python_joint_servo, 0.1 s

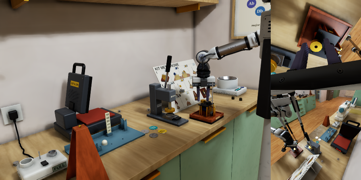R joints 56 110 -103 109 -75 72 75, 716 -25 102, 0 0 -100, -45 -90 0, 34. Torso joints 633. Camera -248 562 446, 95 -22 -24, -24 -97 -7
arm.servo_j([0.970, 1.916, -1.798, 1.898, -1.301, 1.251, 1.307])
arm.gripper.move(0.034)
torso.move(0.633)

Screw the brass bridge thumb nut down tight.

arm.servo_j([0.968, 1.883, -1.773, 1.892, -1.325, 1.294, 0.900])
arm.gripper.move(0.039)
